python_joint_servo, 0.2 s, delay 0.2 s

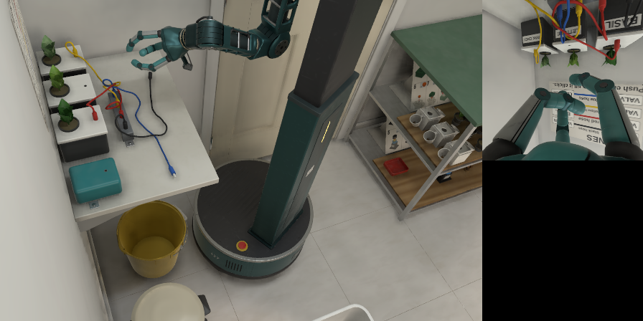R joints -77 -5 127 -53 -102 -24, 321 325 207, 69 61 -40, -41 78 47, 30, tips 0 27 115, 19 11 153, -19 11 153. Torso joints 811. Base. Camera -451 998 1060, 30 -54 -79, -78 -61 12
arm.servo_j([-1.351, -0.083, 2.220, -0.925, -1.784, -0.427])
arm.gripper.move(0.030)
arm.move_thumb(0.000, 0.027, 0.115)
arm.move_index(0.019, 0.011, 0.153)
arm.move_middle(-0.019, 0.011, 0.153)
torso.move(0.811)
base.move(0.000, 0.000, 0.000)

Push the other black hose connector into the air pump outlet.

arm.servo_j([-1.235, -0.057, 2.119, -1.077, -1.845, -0.865])
arm.move_middle(-0.019, 0.010, 0.153)
